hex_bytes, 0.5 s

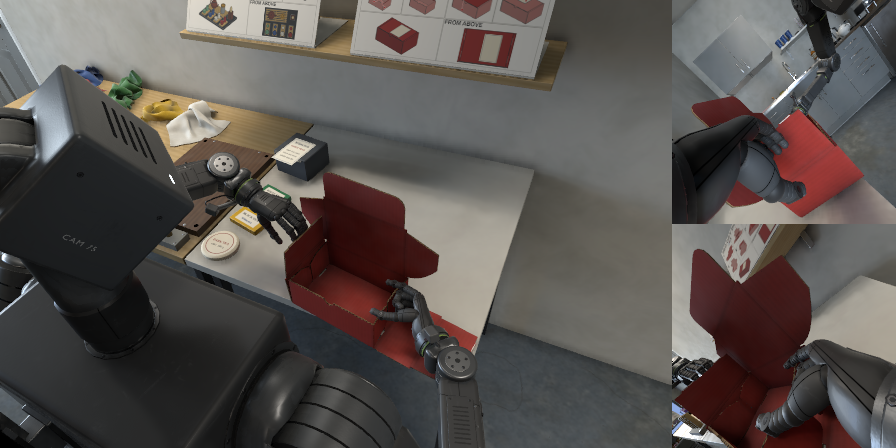R 38 741 561, -89 7 46, 46 1 89, 45, tips 15 1 104, 13 80 106, 5 37 62, -8 34 56, -18 33 50. L -159 688 688, 37 89 -26, -75 45 49, 47, tips 13 -10 104, 17 -69 105, 3 -69 106, -10 -70 102, -23 -71 92. Base. Camera 817, -5 69 73, 100 8 0

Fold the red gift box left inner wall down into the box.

8008008008008008005F580D7F88027FD80C7FF8008008008008008008008008007FB6D7A1F6B98057FD69A800800800800800800800800800800800800800800800800800800
